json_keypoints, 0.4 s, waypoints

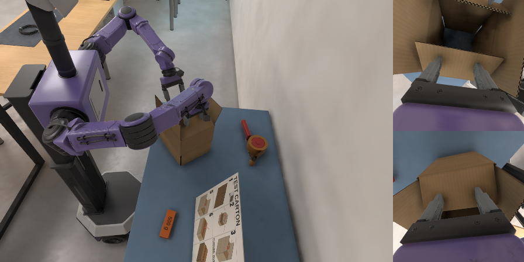R 531 -38 270, -7 16 -98, -88 -47 -1, 75. L 457 111 266, 22 -43 -87, -88 -47 0, 76. Base. Camera 419 -774 1054, 11 64 -76, 99 -11 6
{"right": {"points": [539.3, -57.3, 388.6, 572.7, -15.7, 270.9, 488.5, -60.8, 269.9]}, "left": {"points": [429.8, 162.7, 371.4, 414.2, 88.7, 266.6, 499.2, 133.5, 266.3]}, "base": [0.0, 0.0, 0.000]}

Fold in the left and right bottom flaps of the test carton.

{"right": {"points": [523.8, -20.8, 353.9, 565.3, -0.1, 233.3, 480.5, -44.1, 234.4]}, "left": {"points": [437.4, 144.6, 340.5, 421.4, 72.9, 234.2, 506.4, 117.6, 234.6]}}
